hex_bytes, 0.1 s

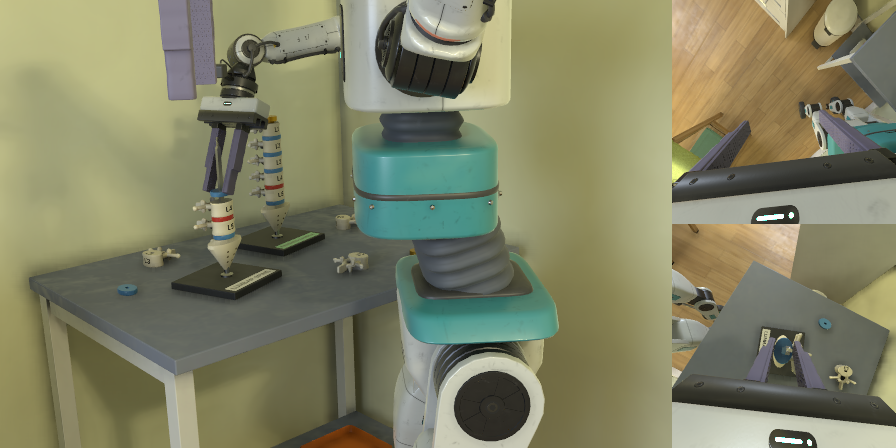R -228 337 1575, -22 91 -36, -86 0 51, 34. L -140 76 853, 0 100 0, 0 0 100, 128. Base. Camera 1287, -1 26 97, 100 4 0

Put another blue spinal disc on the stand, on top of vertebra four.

7EF800825800800800FFF800800800800800800000800800800
